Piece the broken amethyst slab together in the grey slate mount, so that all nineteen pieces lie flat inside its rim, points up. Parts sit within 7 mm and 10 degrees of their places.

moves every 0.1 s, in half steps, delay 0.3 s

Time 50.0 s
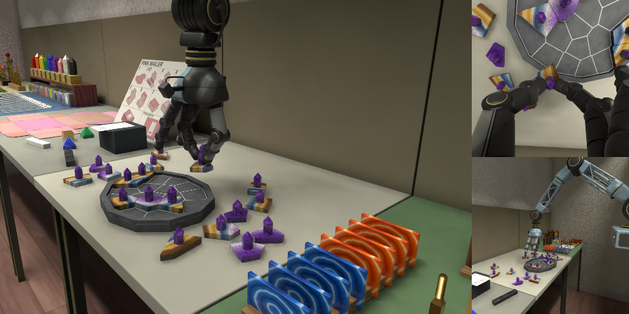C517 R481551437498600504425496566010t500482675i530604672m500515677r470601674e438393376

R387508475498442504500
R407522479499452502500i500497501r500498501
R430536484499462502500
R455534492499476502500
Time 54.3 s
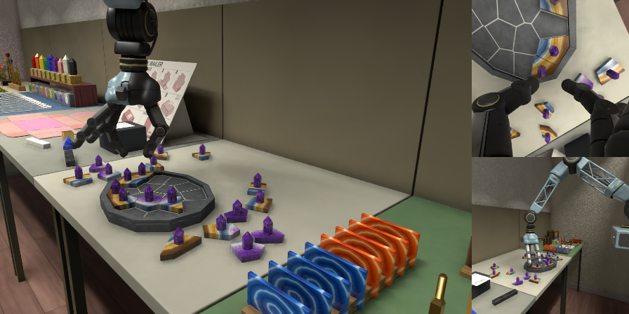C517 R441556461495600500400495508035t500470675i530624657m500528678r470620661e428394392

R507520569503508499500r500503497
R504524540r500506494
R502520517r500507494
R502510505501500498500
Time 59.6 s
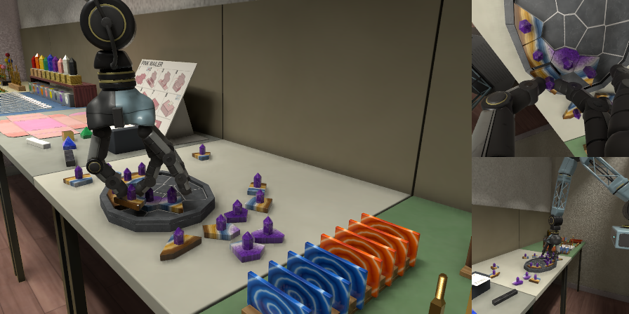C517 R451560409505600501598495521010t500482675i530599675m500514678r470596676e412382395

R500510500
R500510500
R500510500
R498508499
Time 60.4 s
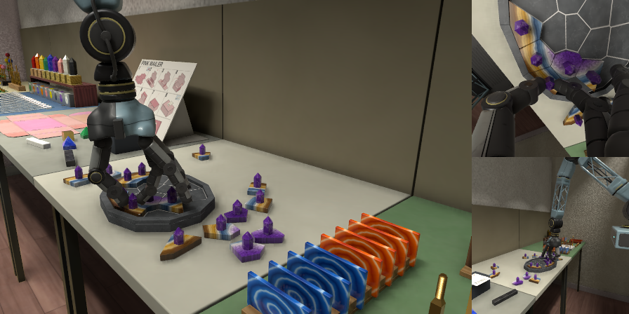C517 R452565410506600502598494521010t500482675i530599675m500514678r470596676e415385396

R500498500t500501499m500498499r500499500
Rt500499500m500501500r500501500
Rr500501500
Rt500499500
Rm500500499
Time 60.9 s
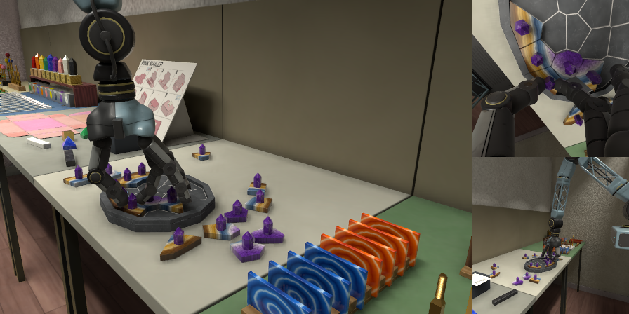C517 R451565410506600502598494521011t500481675i530599675m500515678r470594676e416385396

R500498500t500496500m500504500
R500494500t500491500i500512493m500510500r500513493
R501484498t500489500i500516490m500512500r500520488
R505474498500496500500t500493500i500516490m500508500r500520487
R521466495499486502500t500497500i500513490r500514490
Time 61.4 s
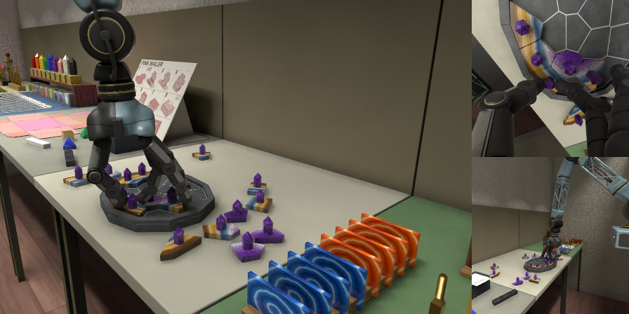C517 R451565410505600502598494521015t500479676i530599675m500517678r470596676e415385396

R542464488499478502500i500511491r500511491
R574478480499482502500i500505496e523498474
R601492471499488502500r500505496e544516476
R618500469i500505496e557526473
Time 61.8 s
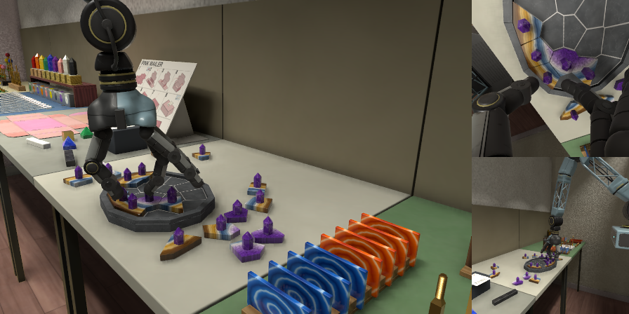C517 R453560409505600502597495525035t500470676i530617664m500528678r470616664e413382394

R622504464i500504496r500501499e559532472
R610508467e555534477
R587516476i500503497e549534485
R557522487501500498500i500505496e536530492
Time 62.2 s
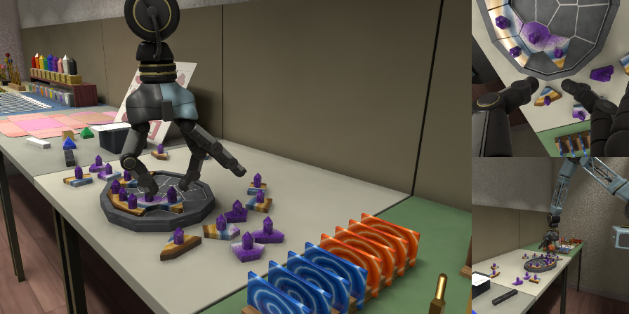C517 R473557404504600502594496535035t500470676i530622660m500528678r470625657e421384388

R529524492i500503497e524524497
R511516497i500503497e512514499
R503504499i500501499e504504500
hold
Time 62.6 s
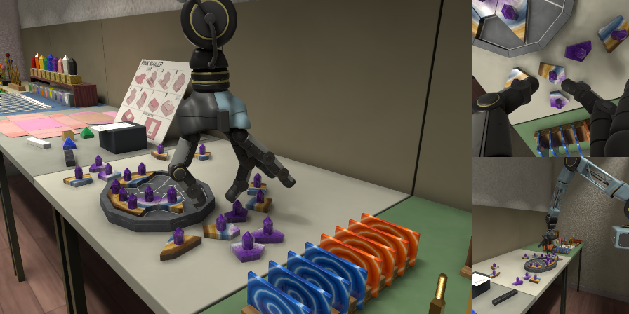C517 R492560399503600502594496535035t500470676i530622659m500528678r470624657e431391385

hold
R500510500t500501500m500498500
R500520500t500505500m500495500
R498528499500498500500
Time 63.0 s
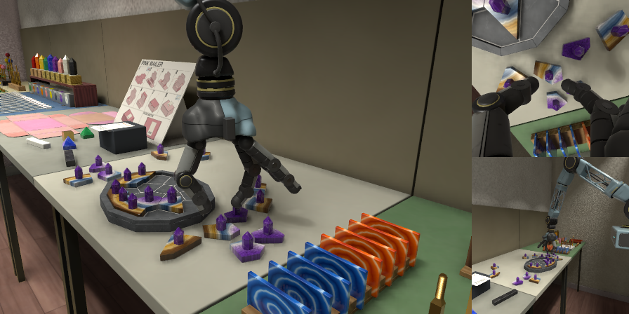C517 R493562398504600502594496535035t500470676i530625656m500528678r470624657e433393384

R498528499t500505500m500495500
R500522500t500505500m500495500
R500516500t500505500m500495500
Rt500505500m500495500
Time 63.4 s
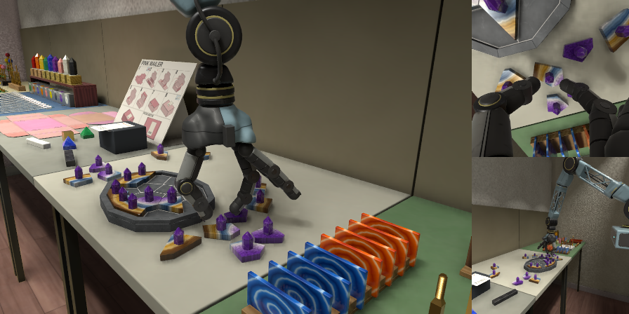C517 R493565398504600502593496535028t500473676i530625656m500524678r470624657e435396385

Rt500505500m500495500
Rt500505500m500495500
R500500500t500505500m500495500
Rt500502499i500499501m500495498
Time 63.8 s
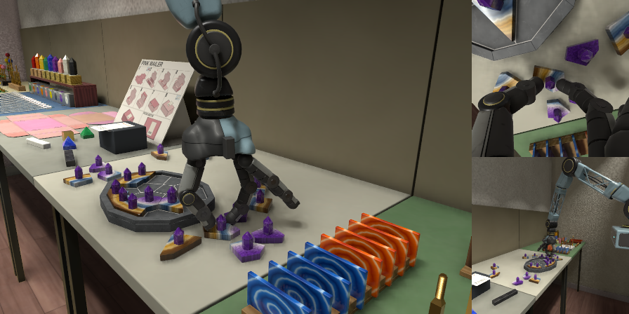C517 R493569398504600502593496536019t500477676i530625656m500519678r470624657e437398385

R500498500t500507497i500494505m500487494r500495505
R500490500t500512494i500493506m500480490r500493506
R496476503t500514494i500493506m500479490r500493506
R486454510i500492506m500479491r500490508
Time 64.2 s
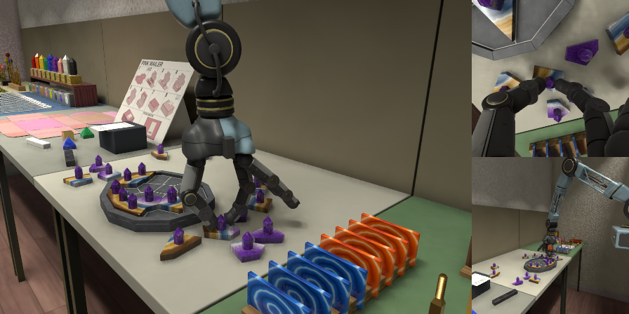C517 R493569398504600502593496536012t500481676i530625657m500516679r470624657e437398385

R472434519500502500500i500492506r500493505
R452426536i500492506
R434432549500502500500i500492505r500497502
R416452562500504500500i500492505
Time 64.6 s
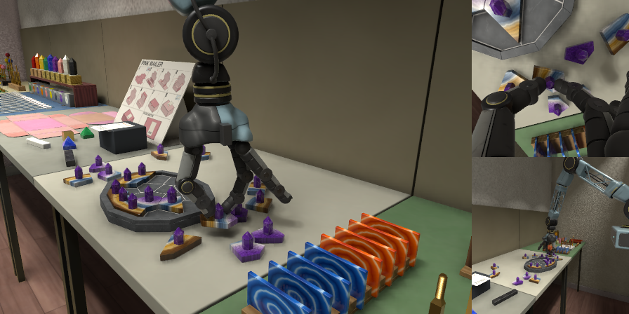C517 R491562399504600502593495536010t500482675i530615665m500515678r470612667e434394385

R405472570i500493504
R399488573499504502500i500492504
R399496573499504502500
R401498573500504500500i500494503
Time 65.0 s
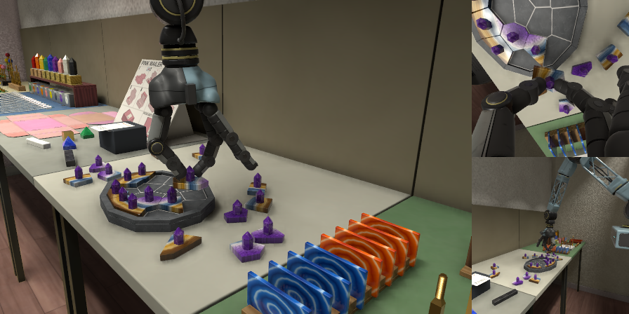C517 R479550408505600503594495534010t500482675i530607670m500515678r470606672e419382389

R402502571500504500500i500495502
R414510561
R431522550499502502500
R452538536
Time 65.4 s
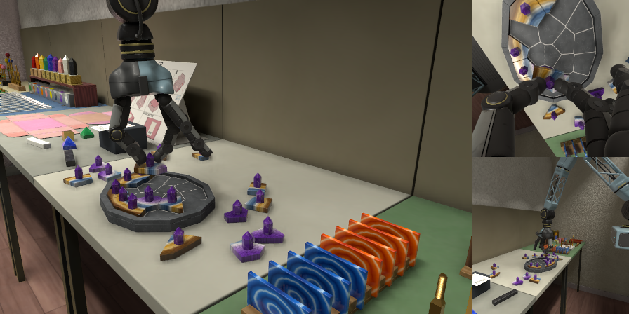C517 R454549426505600502595495530010t500482675i530598675m500515678r470606672e403379398

R470548523
R486542510
R496528503
R500512500
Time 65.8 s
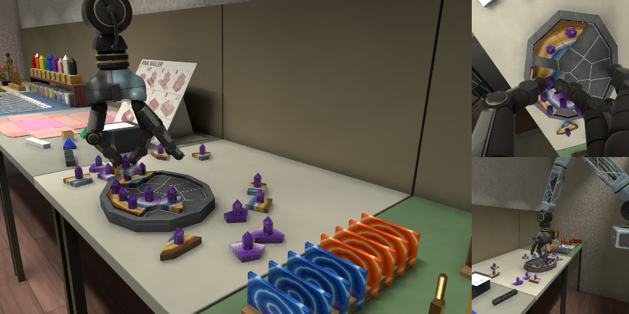C517 R441555436504600501596496529010t500482675i530595676m500515678r470606672e395381407

hold
hold
hold
R501502498
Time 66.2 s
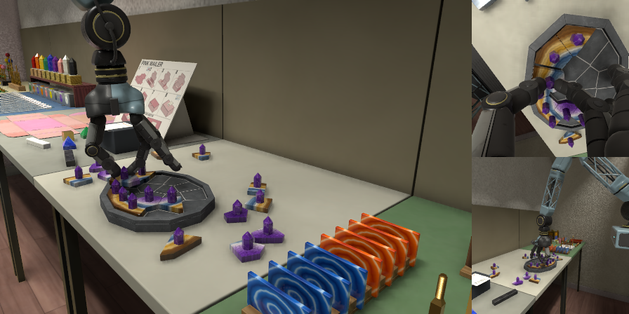C517 R440560436504600501596496529010t500482675i530595676m500515678r470606672e397386411

R501506498
R498508499
R500510500
R500510500
R500510500
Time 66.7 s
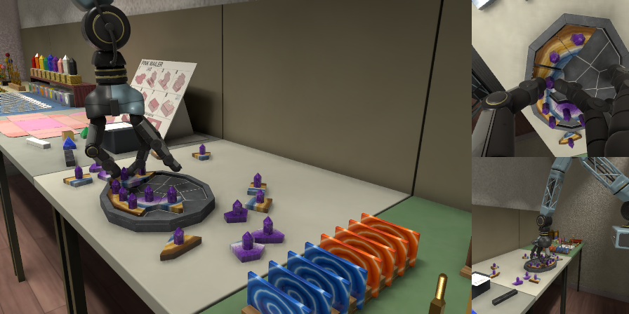C517 R440561436504600502596496529010t500482675i530595676m500515678r470606672e398386411

R500510500
R500510500
R500510500
hold
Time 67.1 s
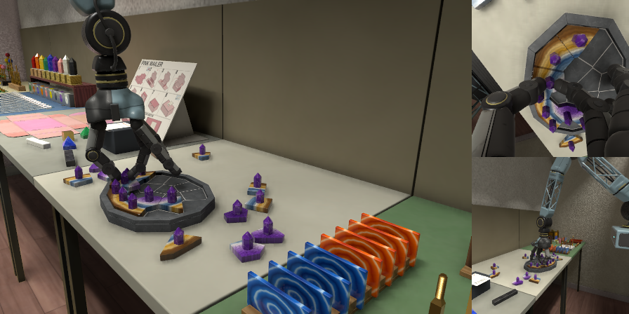C517 R440563436504600502596496529010t500482675i530595676m500515678r470606672e399387412

hold
hold
Rt500509496m500485494r500501499
Rt500503499m500496499r500501500
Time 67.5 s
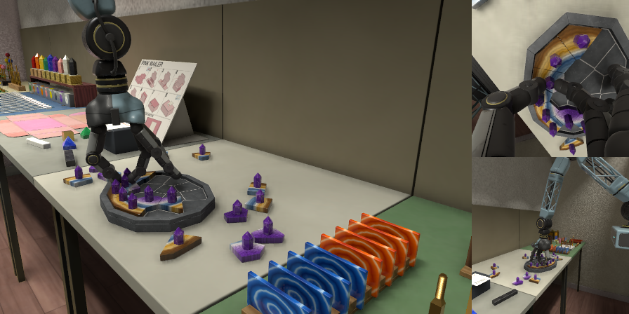C517 R440565437504600502596496529010t500482675i530595676m500515678r470606672e400389412

Rt500499500m500501500r500501500
hold
R501500498t500499500
Rt500499500m500501500
R500498500t500497500m500503500
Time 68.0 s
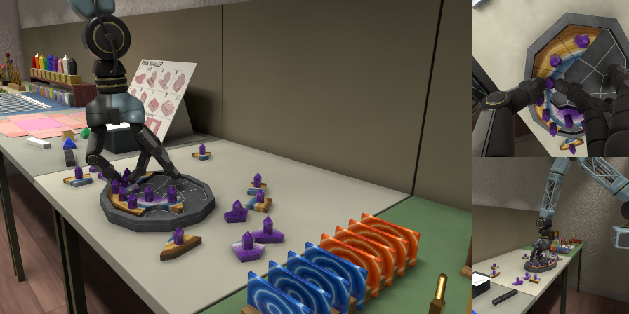C517 R440565437504600502596496529012t500481675i530595676m500516678r470605672e400389412

R499494502t500492500i500511494m500509500r500508495
R496484503t500489500i500517491m500511500r500512492
R494474508t500492500i500517490m500508500r500509494
R484464526500498500500i500515490r500512491e455480504
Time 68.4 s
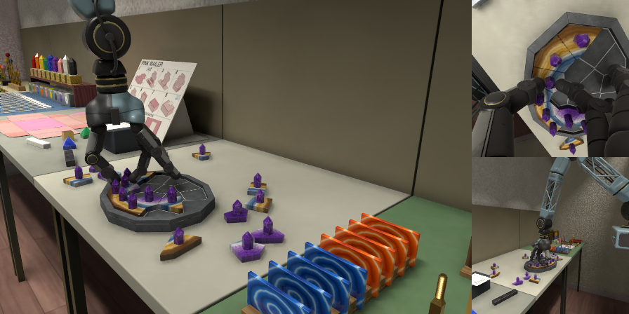C517 R440565436504600502596496529015t500479675i530595676m500518678r470605672e400389412

R471460548500494500500i500513490e440480512
R453472573500490500500r500508493
R441488591500488500500i500507495r500505495
R436498606500488500500i500504497
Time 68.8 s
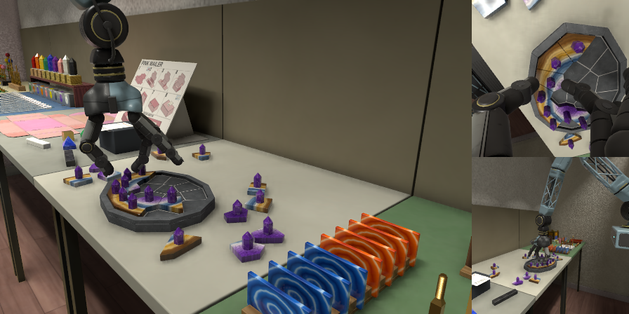C517 R437558440504600502595496530034t500470676i530615664m500528678r470617663e395385412

R429500614500486500500
R426500612500486500500
R431500606501486498500
R444508590501488498500r500501500
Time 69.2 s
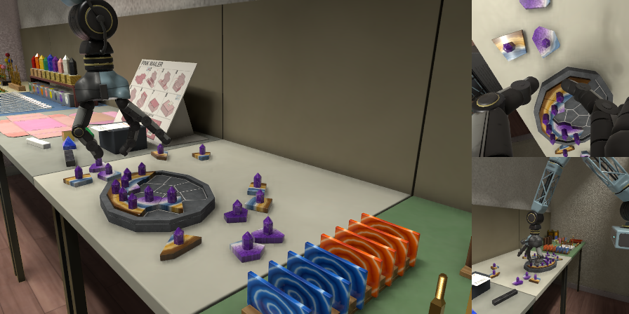C517 R425556460503600502592496538035t500470676i530624657m500528678r470623658e382386418

R456516572502492501500
R472524544502496501500
R485522524
R493514510502498501500
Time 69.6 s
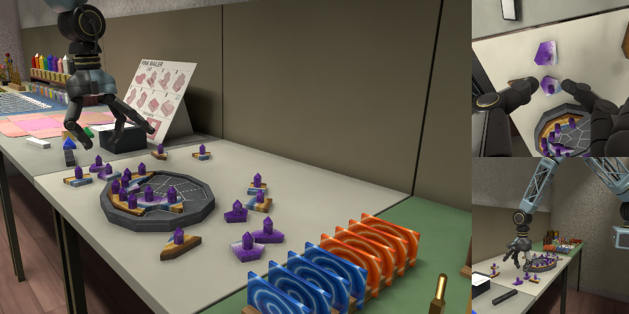C517 R412556479504600502589495546035t500470676i530624657m500528678r470624657e368392427

hold
hold
R501500498
R500502500t500501500m500498500
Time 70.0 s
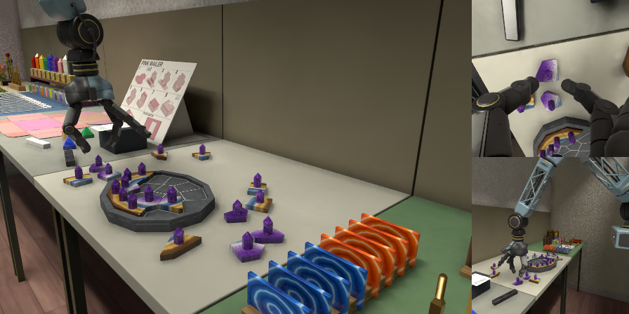C517 R408561486503600502588496548035t500470676i530624657m500528678r470625657e366396431

R499510497t500504500m500495500
R497520496
R497528496t500504500m500495500
R498532499t500504500m500495500
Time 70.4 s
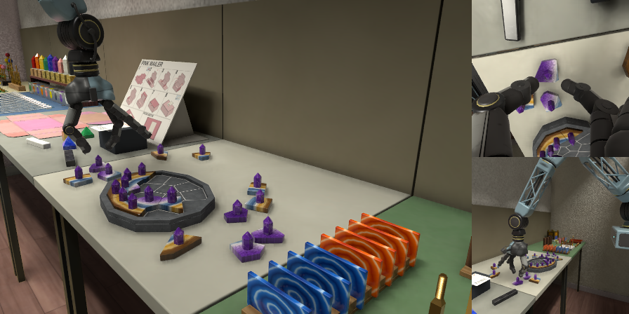C517 R408561486503600503587496548034t500470676i530624657m500527678r470625657e367397431

R500526500t500504500m500495500
R501518498t500504500m500495500
Rt500504500m500495500
R500502500500498500500t500504500m500495500
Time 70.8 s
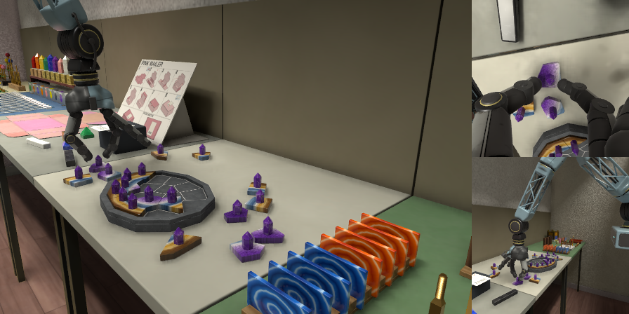C517 R407566486503600503587496548024t500474675i530624657m500522678r470625657e368400434

Rt500504501m500495500
Rt500504501m500495500
Rt500502499i500499501m500495498
R500498500t500507497i500495504m500487494r500496503
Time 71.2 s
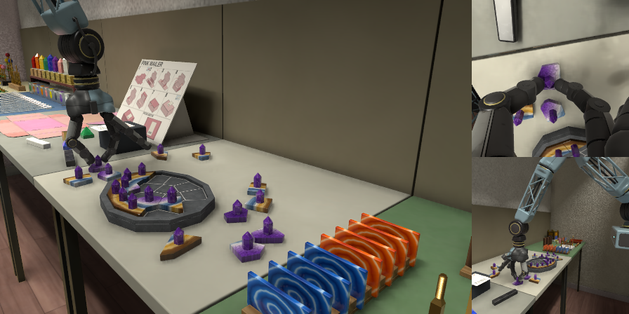C517 R407569486503600503587496549014t500479675i530624657m500516678r470625657e369402435

R501488498t500512494i500493506m500479490r500493506
R505472496500502500500t500513494i500493506m500479490r500493506
R515448485t500514494i500492506m500478490r500492506
R529428470500504500500i500492506r500492506e494448463
R554424449500508500500i500492506r500492506
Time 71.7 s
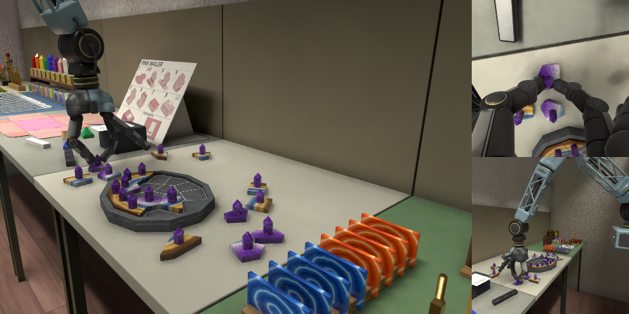C517 R407568486503600503587496549010t500480676i530621660m500514678r470621660e369401434

R570434431500510500500i500492505r500492505
R586458416498512499500i500492505r500492505
R595480409498514499500r500493504
R594494407499514502500i500494503r500492504
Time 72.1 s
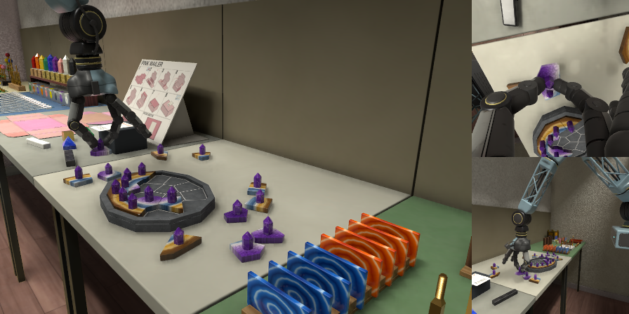C517 R413555480504600503589496546010t500481675i530612667m500514678r470612667e369391427

R596498406499514502500
R597500404498514499500i500495502r500494503
R595502405498514499500i500495502r500494503
R593508409500514500500i500495502
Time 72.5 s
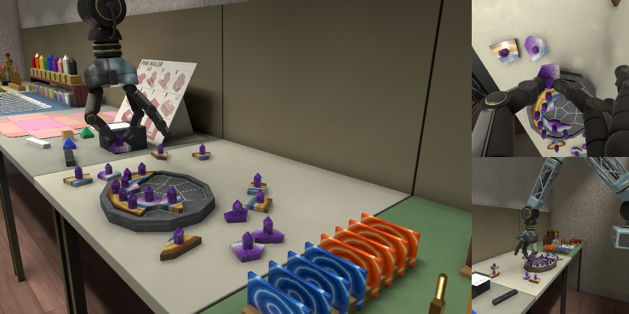C517 R432549461504600502593496537010t500481675i530604672m500514678r470603672e381384417

R590518414500514500500
R574536428498512499500
R553550446498508499500
R533546467
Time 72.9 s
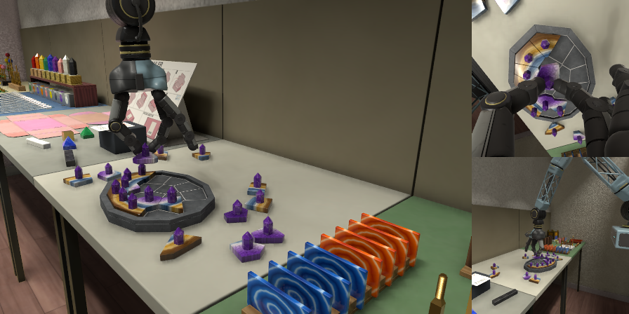C517 R453550441504600502596496528010t500481675i530597675m500514678r470596676e396383409

R517530480500502500500
R504514493
R501504498
hold
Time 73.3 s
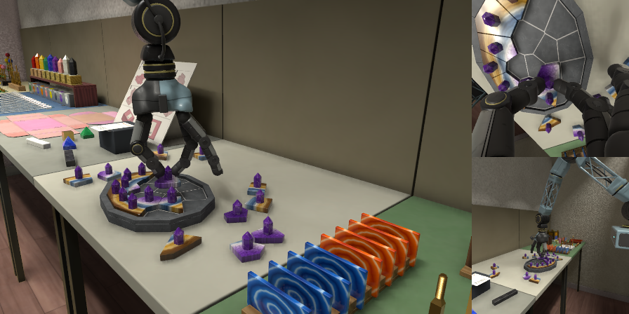C517 R466559429504600501598496522010t500481675i530595676m500514678r470595676e410389406

hold
R500500500501500498500
R502502501
R504506502501500498500
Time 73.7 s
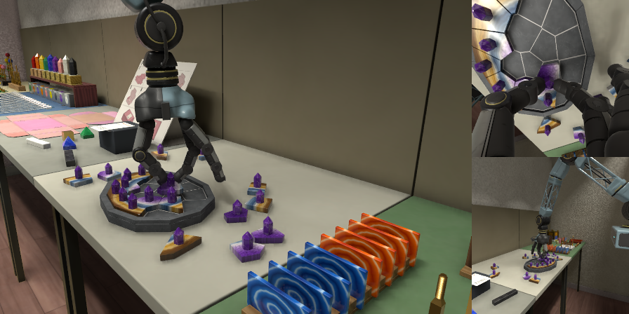C517 R466561428504600501598496521010t500481675i530595676m500514678r470595676e411391406

R504508502
R500510500
R500510500
R500510500
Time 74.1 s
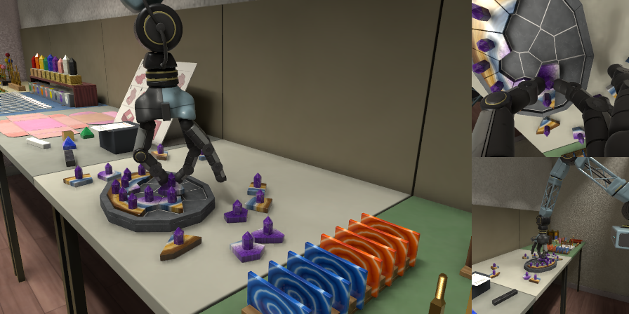C517 R467561428505600502598495521010t500481675i530595676m500514678r470595676e412391406

R500508500
R499506502
R500504500
Re497502505
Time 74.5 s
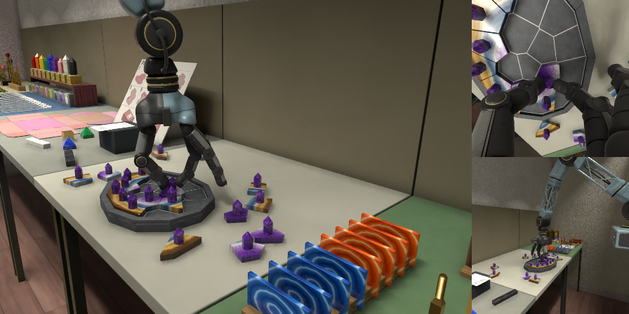C517 R467564428505600502598495521010t500481675i530595676m500514678r470595676e413393407

hold
hold
R500500500t500510496m500484493
R500498500t500503499m500494498
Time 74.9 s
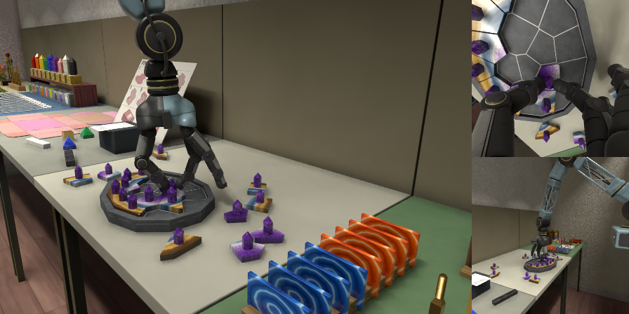C517 R467564428505600502598495521010t500481675i530595676m500514678r470595676e413393407

Rt500499500m500501500
hold
Rt500499500
Rm500500499
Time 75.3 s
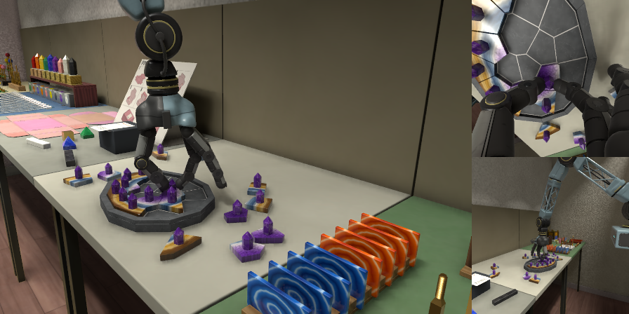C517 R467564429505600502598495521010t500480675i530595676m500514678r470595676e413393408

R500498500t500497500m500502500
R500494500t500493500i500510495m500509500r500510495
R501486498500502500500t500489500i500519489m500513500r500517491
R506476497500504500500t500492500i500520488m500510500r500519489
R521462491500512500500t500496500i500518488r500516489
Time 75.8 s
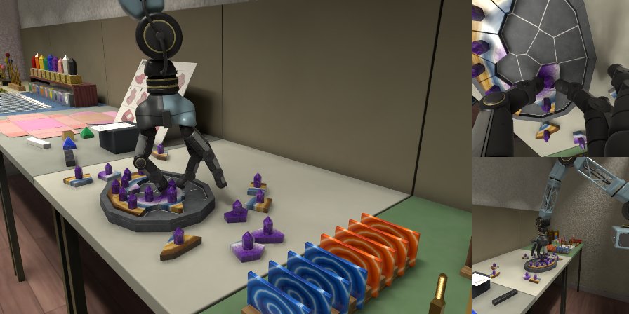C517 R467564429505600502598495521016t500477676i530596676m500517678r470595676e413393408

R541452483500524500500i500511491r500512491
R565462471500538500500t500501500i500508494r500510492
R582478464501548503500r500507494
R594496459501556503500
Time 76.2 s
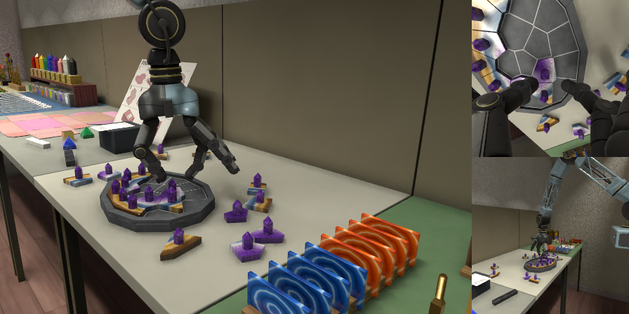C517 R470558427505600501599495515035t500469676i530619662m500528678r470616664e411390406

R597506456500556500500i500501499
R583524462498548499500r500503497
R564536472498538499500
R541536483501524498500
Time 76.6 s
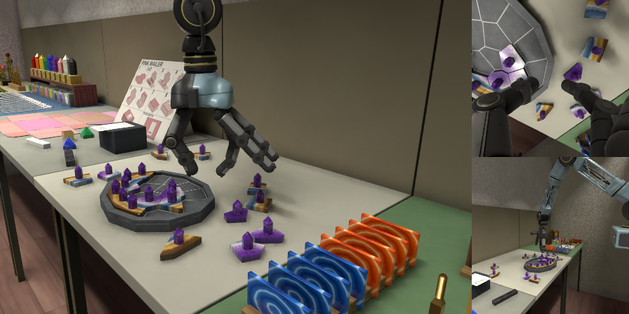C517 R485554420504600500599496483035t500470676i530624657m500528678r470623659e414392406

R520524492501512498500
R506512497
hold
hold
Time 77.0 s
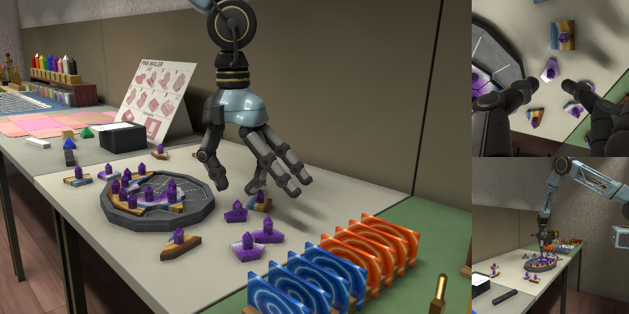C517 R500561414503600499589496455035t500470676i530625657m500528678r470622659e423403408

hold
hold
hold
R500510500t500503500m500496500r500502498
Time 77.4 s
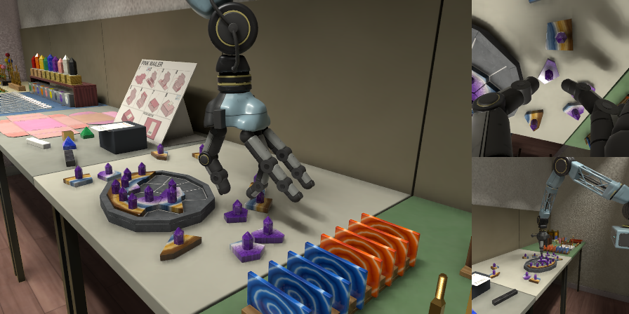C517 R500562414504600499589496454035t500470676i530625657m500528678r470622659e424404408

R500520500t500505500m500495500
R500528500500502500500m500495500
R500528500t500504500m500495500r500503497
R498524499t500504500m500495500
R498518499t500504500m500495500
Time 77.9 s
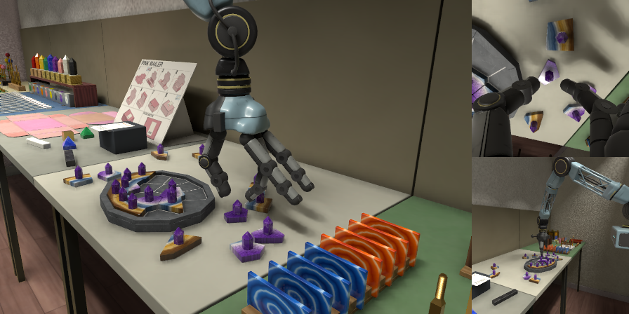C517 R500564414504600499589496454030t500472676i530625657m500525678r470622660e424405409

Rt500504500m500495500
R500502500t500504500m500495500
Rt500504500m500495500
Rt500504500m500495500
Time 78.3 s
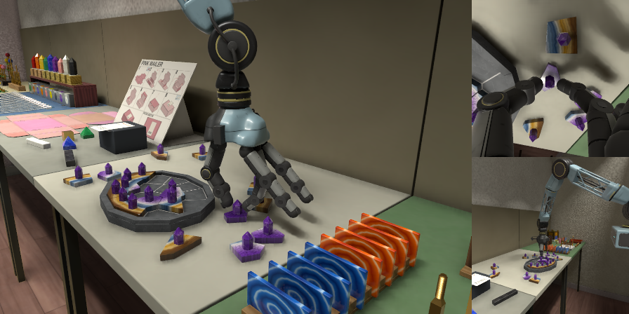C517 R500568414504600498588496454021t500476676i530625657m500520678r470621660e426409409

Rt500502499m500496498
R500498500t500507497i500495505m500488494r500501499
R497488501500498500500t500512495i500493506m500480491r500497503
R495472502500496500500t500513494i500493506m500479490r500493505
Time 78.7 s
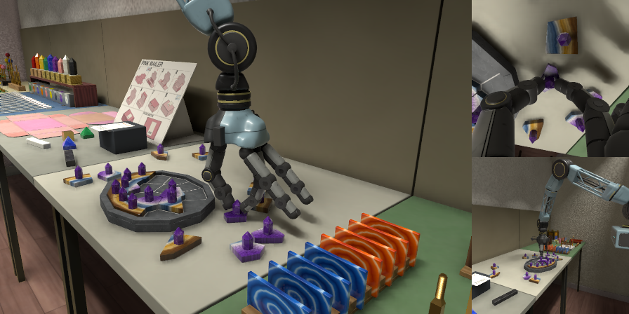C517 R500569414504600499588496454012t500480676i530625657m500516679r470621660e427409409

R478444507500486500500t500513495i500492506r500492506
R458424516500472500500t500513495i500492506m500480491r500492506e450432488
R427420527500452500500i500492506r500492505e438420481
R402434537500434500500i500492505r500493505e434420475
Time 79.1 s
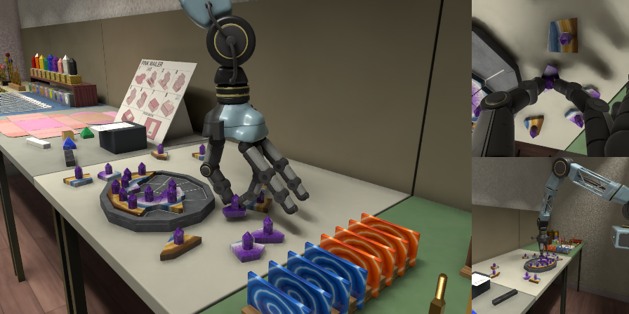C517 R499565414504600499590496456010t500481675i530618663m500514677r470615665e425407409

R385460544499422502500i500492505
R379484545499416502500i500493504r500496503
R387502543499414502500i500492504r500500499
R407514535499418502500
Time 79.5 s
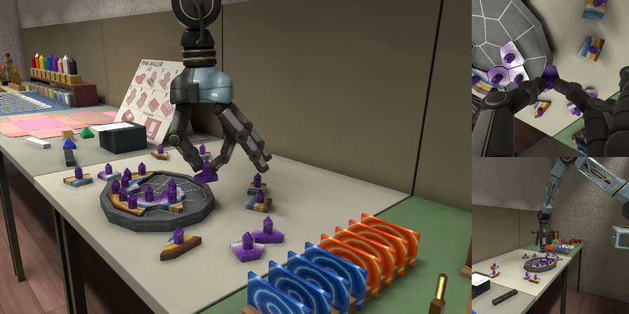C517 R482550421505600501600495494010t500481675i530608670m500514677r470607671e413390404

R435534525499432502500i500494503r500503498
R460552515501448503500i500494503
R483548507502466501500
R497532501502484501500
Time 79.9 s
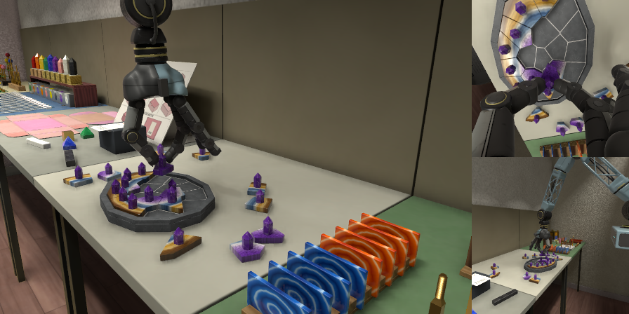C517 R462550428504600503588495547010t500481675i530600674m500514677r470603673e406382400

R498516499500494500500
hold
hold
R501498498
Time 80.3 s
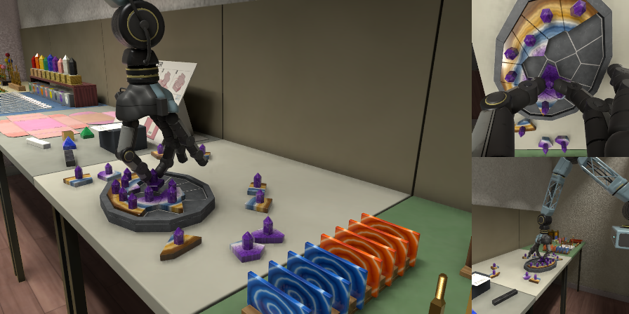C517 R457559430503600504572495569010t500481675i530595676m500514677r470605672e412386400

hold
hold
R500502500
R502504501500502500500
